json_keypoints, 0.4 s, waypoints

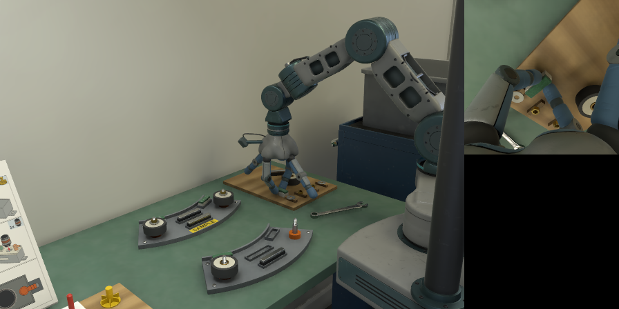R 551 25 35, 0 0 -100, 17 -98 0, 10, tips 0 -13 158, 124 0 139, 0 16 158, -124 0 138. Camera -448 787 582, 80 -49 -34, -53 -85 -4
{"arm": {"points": [551.0, 24.9, 154.7, 548.6, 40.3, 34.8, 553.9, 10.4, 34.7], "thumb": [0.0, -13.0, 158.2], "index": [123.6, 0.0, 138.6], "middle": [0.0, 16.4, 158.4], "ring": [-124.0, 0.0, 138.2]}}

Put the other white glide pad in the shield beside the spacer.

{"arm": {"points": [551.1, 24.7, 164.1, 549.6, 35.0, 44.1, 553.1, 15.3, 44.1], "thumb": [0.0, -1.3, 151.2], "index": [113.5, 0.0, 146.8], "middle": [0.0, -2.3, 147.4], "ring": [-113.3, 0.0, 146.2]}}
